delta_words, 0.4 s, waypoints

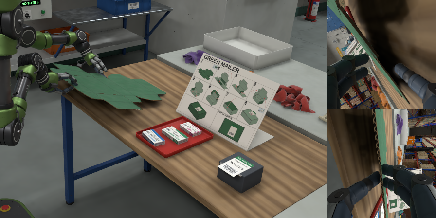R -337 828 1763, 72 33 60, 26 -94 21, 0, tips 0 -7 144, 12 7 145, -12 7 146. L -244 916 2103, 65 38 -66, 4 84 54, 40, tips 0 29 145, 12 -28 146, -12 -28 147. Base. Camera 1748, 3 46 89, 100 -7 0

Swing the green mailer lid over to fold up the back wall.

R left 12 down 34 near 11 tipaway 1 tipright 1 open 1t500528482i500477487m500477487 L right 42 down 10 near 53 tipaway 0 open 1t500500500i500500500m500500500 B500500500
